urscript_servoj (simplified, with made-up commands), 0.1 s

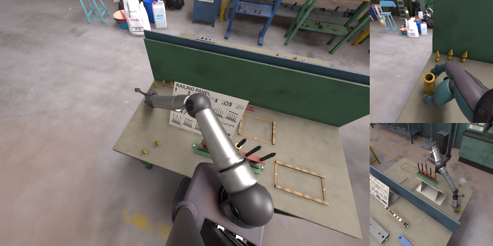R joints -48 86 35 48 70 -29 -43, 452 690 52, -6 57 -82, 99 11 0, 52, tips 15 13 124, 24 80 125, 7 80 125, -10 40 66, -21 39 60. Torso joints 728. Base. Head 25 62. Camera 1 184 834, 43 19 -88, 42 -91 0
servoj([-0.8346, 1.5008, 0.6170, 0.8312, 1.2263, -0.5017, -0.7515])
rq_move(117)
set_thumb([0.015, 0.013, 0.124])
set_index([0.024, 0.080, 0.125])
set_middle([0.007, 0.080, 0.125])
set_ring([-0.010, 0.040, 0.066])
set_little([-0.021, 0.039, 0.060])
set_torso([0.728])
set_base([0.000, 0.000, 0.0000])
set_head([0.4303, 1.0817])

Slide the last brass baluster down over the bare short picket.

servoj([-0.8456, 1.5187, 0.6182, 0.8032, 1.2327, -0.5005, -0.7615])
rq_move(118)
set_base([0.000, 0.000, 0.0002])
